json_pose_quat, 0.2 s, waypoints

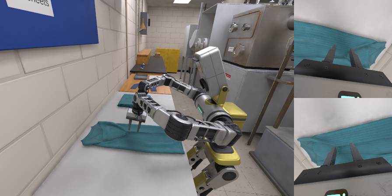R 516 -107 1001, 17 0 -99, -99 1 -17, 43. L 518 95 1001, 17 0 -99, 99 -1 17, 42. Base. Camera 415 753 1501, 4 -91 -41, -100 -6 4
{"right": {"position": [0.516, -0.107, 1.001], "rotation": [0.060, -0.701, 0.708, -0.060], "gripper": 0.043}, "left": {"position": [0.518, 0.095, 1.001], "rotation": [0.059, 0.708, 0.700, 0.063], "gripper": 0.042}, "base": [0.000, 0.000, 0.000]}

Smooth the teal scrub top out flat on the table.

{"right": {"position": [0.515, -0.107, 1.002], "rotation": [0.061, -0.701, 0.708, -0.061]}, "left": {"position": [0.516, 0.096, 1.002], "rotation": [0.060, 0.708, 0.700, 0.064]}, "base": [-0.095, 0.000, 0.004]}
